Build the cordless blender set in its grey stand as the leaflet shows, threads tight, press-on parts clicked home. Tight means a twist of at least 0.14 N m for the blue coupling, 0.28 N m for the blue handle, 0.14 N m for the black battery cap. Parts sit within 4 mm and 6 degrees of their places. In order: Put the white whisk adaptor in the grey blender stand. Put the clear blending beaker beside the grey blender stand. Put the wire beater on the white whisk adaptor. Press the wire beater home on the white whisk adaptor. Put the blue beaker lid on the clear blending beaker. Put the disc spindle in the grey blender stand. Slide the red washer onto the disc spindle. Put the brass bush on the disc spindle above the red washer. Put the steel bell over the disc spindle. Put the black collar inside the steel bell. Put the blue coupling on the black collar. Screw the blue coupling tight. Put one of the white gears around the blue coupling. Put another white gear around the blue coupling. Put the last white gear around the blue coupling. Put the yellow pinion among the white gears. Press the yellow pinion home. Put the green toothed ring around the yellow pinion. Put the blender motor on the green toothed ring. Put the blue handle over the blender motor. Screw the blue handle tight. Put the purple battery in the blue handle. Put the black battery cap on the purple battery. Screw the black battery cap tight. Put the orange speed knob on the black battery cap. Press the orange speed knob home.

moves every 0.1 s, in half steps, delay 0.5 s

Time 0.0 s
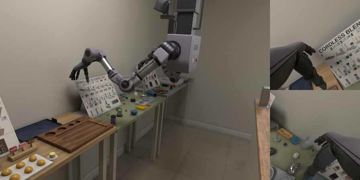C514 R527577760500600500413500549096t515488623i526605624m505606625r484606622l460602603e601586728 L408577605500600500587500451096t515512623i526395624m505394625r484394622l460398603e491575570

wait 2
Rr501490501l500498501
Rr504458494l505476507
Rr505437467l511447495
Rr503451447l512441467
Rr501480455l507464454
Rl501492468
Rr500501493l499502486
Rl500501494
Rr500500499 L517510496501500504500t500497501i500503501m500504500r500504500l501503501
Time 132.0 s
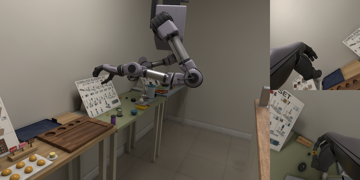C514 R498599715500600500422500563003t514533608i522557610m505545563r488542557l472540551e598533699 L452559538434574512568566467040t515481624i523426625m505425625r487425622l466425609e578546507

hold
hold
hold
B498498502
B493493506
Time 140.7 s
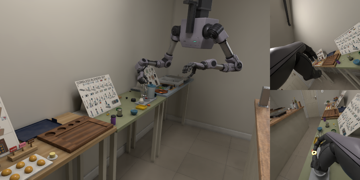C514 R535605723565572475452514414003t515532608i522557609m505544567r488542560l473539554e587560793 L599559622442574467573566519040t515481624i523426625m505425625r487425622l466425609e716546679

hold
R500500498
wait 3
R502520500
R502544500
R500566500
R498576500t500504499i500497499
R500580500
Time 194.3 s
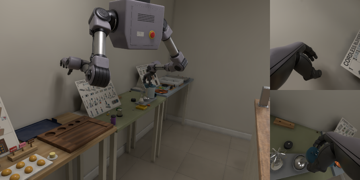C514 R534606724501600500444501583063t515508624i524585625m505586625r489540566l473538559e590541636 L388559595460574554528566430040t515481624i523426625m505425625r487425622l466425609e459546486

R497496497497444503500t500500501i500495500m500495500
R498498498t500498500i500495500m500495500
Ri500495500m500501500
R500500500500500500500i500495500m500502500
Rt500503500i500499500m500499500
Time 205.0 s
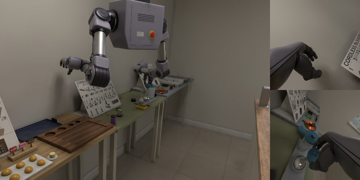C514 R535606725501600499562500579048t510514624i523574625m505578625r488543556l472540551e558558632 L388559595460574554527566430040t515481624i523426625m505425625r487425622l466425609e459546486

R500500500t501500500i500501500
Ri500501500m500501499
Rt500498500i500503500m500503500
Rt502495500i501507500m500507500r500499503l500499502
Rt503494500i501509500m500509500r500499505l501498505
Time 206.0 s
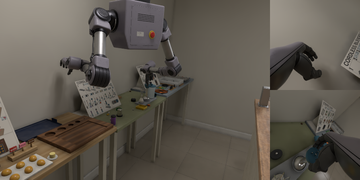C514 R535606725500600500505500600058t511509624i523580625m505583625r488542557l472540551e576552630 L388559595460574554527566430040t515481624i523426625m505425625r487425622l466425609e460546486

hold
hold
hold
hold
R500468500498496500500
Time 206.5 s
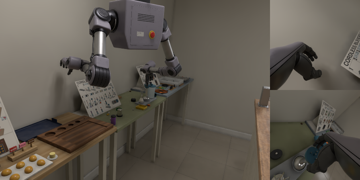C514 R535606725500600500505500600066t515506624i524586625m505588625r489541565l473538559e577552630 L388559595460574554528566430040t515481624i523426625m505425625r487425622l466425609e460546487

R498438498498492500500
R496434491500488502500
R492452480500486502500
R489460475500484502500
R489464477500484502500
R493478486498488502500
hold
R498500500
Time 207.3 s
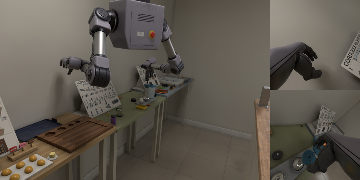C514 R535596724500600500500500600066t515506624i524586625m505587625r489540566l473538559e583548632 L388559595460574554528566430040t515481624i523426625m505425625r487425622l466425609e460546486

hold
hold
Rt500498501i500503501m500494499
Rt500493501i501509501m500478490
Rt500487500i501514500m500464472
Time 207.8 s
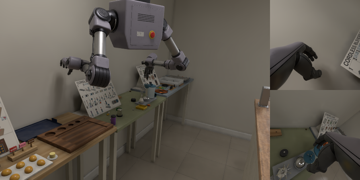C514 R532589719499600499489501599066t515506624i524586625m505587625r489540566l473538559e591541633 L388559595460574554528566430040t515481624i523426625m505425625r487425622l466425609e460546486

Rt500485498i501514498m500466460
Rm500481463
Rm500494479
Ri500501500
Rm500500497
hold
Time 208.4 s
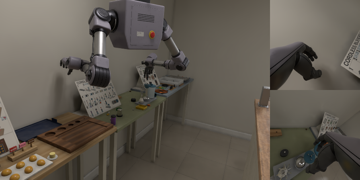C514 R532589719499600499489501599066t515499625i525597626m505562612r489540566l473538559e591541633 L388559595460574554528566430040t515481624i523426625m505425625r487425622l466425609e460546487

hold
hold
R482492461502486502500t501504501i500496501
R463484423501472504500t500509501i499492501
R457488405499466506500t500512501i499490501
R455494405497466505500t500512499i499490500
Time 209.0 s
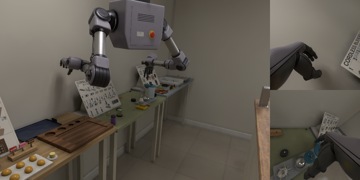C514 R532589719499600499489501599071t515488623i526605624m505544574r489540566l473538559e591541633 L388559595460574554528566430040t515481624i523426625m505425625r487425622l466425609e460546487

R454500406495466505500t500511494i499491497
R453502406495466503500t500511489i499490492
R453500406495464503500t500510486i499491488
R453502406495464505500t500510490i499491487
R456514411495464503500t500510495i499491492
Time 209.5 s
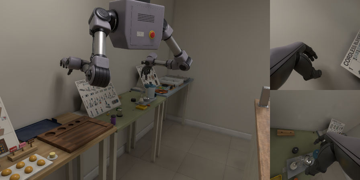C514 R525587704496600499470500595055t515499624i525595626m505544574r489540566l473538559e595540627 L388559595460574554528566430040t515481624i523426625m505425625r487425622l466425609e460546486

R457530413495464503500t500510499i499491497
R464556429495464503500t500506500i499495500
R475578452495466503500i499495500
R486596470495464503500i499495500
R491602484495464503500
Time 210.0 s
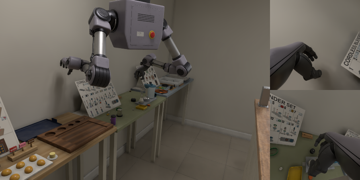C514 R511588677494600493439502579026t515519609i524576610m505544574r489540566l473538559e585550602 L388559595460574554528566430040t515481624i523426625m505425625r487425622l466425609e460546487

R497602495496466501500t500501500
R498602500494466501500t500500499i500498499
R500592500496470501500t501504498i500494497m500500497r500500498l500500498
R500582500496474501500t500501500i500501500m500499500r500500501l500499500
R500566498498480502500t500500501m500500501r500500501
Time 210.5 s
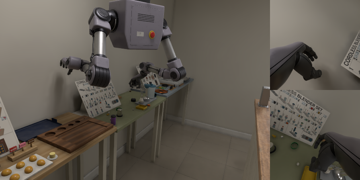C514 R505606664495599488418503558016t515525609i523567610m505544574r489540566l473538559e576554591 L388559595460574554528566430040t515481624i523426625m505425625r487425622l466425609e460546487

R500556500498484500500l500500501
R500544500498488500500
R498534500500492500500
R500518500500496500500
hold
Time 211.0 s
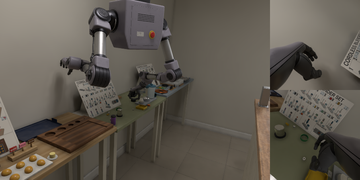C514 R505631663498599483406504533012t516527608i522564609m505543573r489540566l473537559e571557600 L388559595460574554528566430040t515481624i523426625m505425625r487425622l466425609e460546487

hold
hold
R496516489
R494534480
R494542478
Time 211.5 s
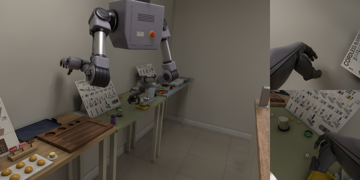C514 R505640663499598482403504525014t516527609i523567609m505544574r489540566l473538559e566559604 L388559595460574554528566430040t515481624i523426625m505425625r487425622l466425609e460546487

R497542487
R497536493
R498526498
R500516500500500498500
hold
hold
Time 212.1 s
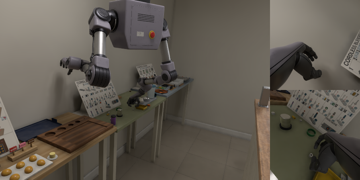C514 R504645660499598482403504525014t516527609i523567609m505544574r489540566l473538559e563560603 L388559595460574554527566430040t515481624i523426625m505425625r487425622l466425609e460546487

Rt500503500i500499501
Rt500506500i500496501
hold
Rt500503500i500495500
Ri500495500
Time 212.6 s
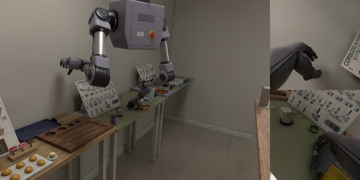C514 R504651659500598482403505525014t516527609i523566609m505544574r489540566l473538559e560561604 L388559595460574554528566430040t515481624i523426625m505425625r487425622l466425609e460546487

Rt500501500i500495500
Rt500502500i500495500
Rt500503500i500495500
Rt500501499i500499499m500500499r500500499
Rt500503498i500497498m500500497r500500497l500500498
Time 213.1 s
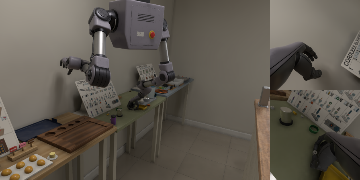C514 R504651660500598482403505525005t516532609i522561609m505544574r489540566l473538559e560561603 L388559595460574554528566430040t515481624i523426625m505425625r487425622l466425609e460546487

Rt501505497i500496497
Rm500500497r500500497l500500497
Rt501505498i500494497m500500497r500500497
Rt501503499i500496498m500500497r500500497l500500498
Rt500502500i500497499m500500497r500500497l500500498
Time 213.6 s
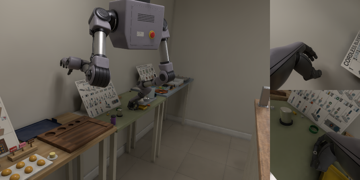C514 R504651660500598482403505525003t516533608i522557610m505544574r489540566l473538559e560561603 L388559595460574554527566430040t515481624i523426625m505425625r487425622l466425609e460546487

R500496500500502500500m500500497r500501498l500501498
R500470500500506500500m500500499
R500440498500514500500r500501500
R502416498500522500500
R502400498500530500500t501503499
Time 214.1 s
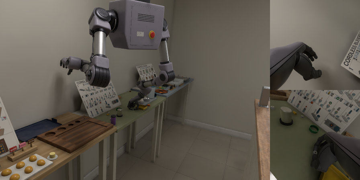C514 R504651659500598482403505525002t516534608i522557609m505544569r489540560l473538555e560561603 L388559595460574554528566430040t515481624i523426625m505425625r487425622l466425609e460546487

R502394500500534500500t501504498i500496498
R500396500500532500500m500501499r500500499l500501499
R500392502500532502500t501505498i500495497m500501498r500501498
R501398506500534502500m500500497r500501498l500501498
R499404526498534500500t501505498i500494497m500500497r500501498
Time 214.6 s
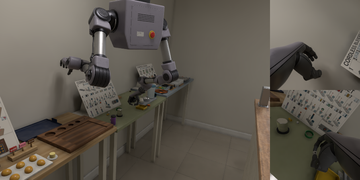C514 R504634659497598483408505540002t515533608i522557609m505544567r488542559l473539554e567558595 L388559595460574554528566430040t515481624i523426625m505425625r487425622l466425609e460546486

R497416551498534500500t501506498
R496442579500532500500
R496466595500532500500
R497486602500532500500
R500494606500534500500
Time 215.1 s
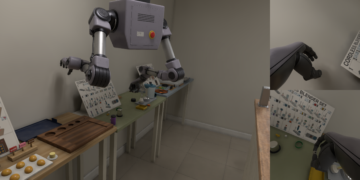C514 R504607661492598484425504566002t515534608i522556609m505544564r488543557l472540552e572555588 L388559595460574554527566430040t515481624i523426625m505425625r487425622l466425609e460546486

R513500601500534498500
R530500598502534498500
R548500592502532500500
R562500585502532500500
R572502575502534498500
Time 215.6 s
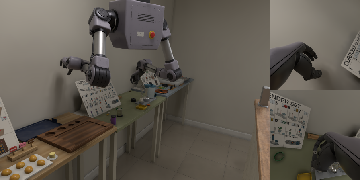C514 R503598683487598486445505583002t515534608i522556610m505545563r488543556l472540552e572557603 L388559595460574554527566430040t515481624i523426625m505425625r487425622l466425609e460546486

R577502570502534498500
R575504563500530500500
R568508555500528500500
R553520540500522498500
R530528523500514498500
